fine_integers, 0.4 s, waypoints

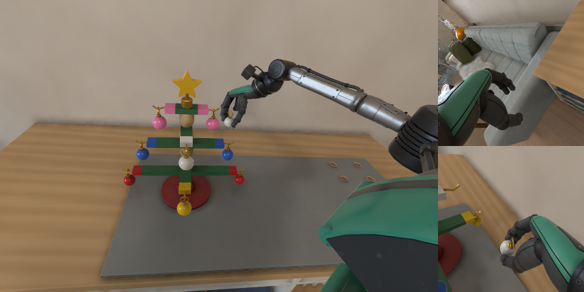R 545 -485 198, 2 25 -97, 100 -8 0, 26, tips 16 24 125, 24 66 125, 6 65 126, -10 43 57, -22 41 52. L 519 363 185, 0 1 -100, -88 -47 0, 48, tips 15 -15 124, 24 -78 125, 6 -78 125, -10 -40 66, -21 -39 60. Base. Head -40 30. Camera 138 -58 523, 58 -56 -59, -64 -77 10
54541,-48523,19754,-21726,-20030,-2774,2648,1563,2423,12457,2405,6601,12519,633,6540,12559,-1002,4262,5697,-2169,4131,5196,51904,36329,18535,-26909,16128,67,4793,1486,-1530,12449,2377,-7811,12523,587,-7835,12493,-996,-4002,6580,-2134,-3898,5966,0,0,0,-6986,5214

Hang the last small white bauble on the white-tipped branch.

59405,-41696,22023,-16381,-24173,-1943,1148,1632,3418,12255,2349,6255,12442,619,5968,12400,-1011,4282,5672,-2132,4132,5192,51936,36339,18506,-26914,16134,67,4795,1481,-1485,12450,2375,-7816,12520,586,-7841,12489,-1001,-3998,6585,-2072,-3912,5901,7,26,4,-6982,5213
